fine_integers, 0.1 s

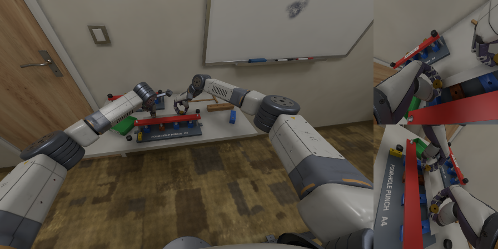R 715 -77 56, 0 0 -100, 55 83 -1, 20, tips 16 28 124, 24 63 125, 6 63 125, -10 41 56, -22 41 51. L 715 83 56, 0 0 -100, -98 -18 0, 18, tips 13 -29 124, 24 -63 125, 5 -63 124, -10 -41 57, -22 -41 52. Base. Head -9 44. Camera 131 -13 516, 72 -12 -69, -16 -99 0
71488,-7689,5639,-9069,-30054,82,1966,1565,2848,12434,2392,6280,12546,610,6349,12533,-964,4146,5638,-2173,4147,5119,71493,8258,5580,24145,-20098,97,1845,1307,-2937,12379,2423,-6285,12495,528,-6280,12409,-961,-4091,5737,-2153,-4075,5171,0,0,0,-1603,7610

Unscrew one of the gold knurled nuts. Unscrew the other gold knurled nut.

71494,-7676,5624,-4393,-31092,87,512,1465,3249,12334,2392,6080,12446,610,6149,12433,-964,4246,5638,-2131,4101,5157,71583,8267,5579,26929,-16196,96,355,1607,-3937,12179,2323,-5785,12395,528,-5980,12309,-971,-4087,5740,-2131,-4110,5135,-1,-9,-4,-1603,7608
